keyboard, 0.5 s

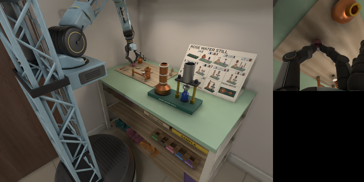R -58 469 1362, 10 99 -1, 99 -10 -6, 7, tips 0 -17 176, 30 119 162, 0 13 178, -30 120 161. Base. Camera 1285, -3 52 86, 100 5 0

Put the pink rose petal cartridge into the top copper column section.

> r7 x7 index 0 -11 7 ring 0 -13 9
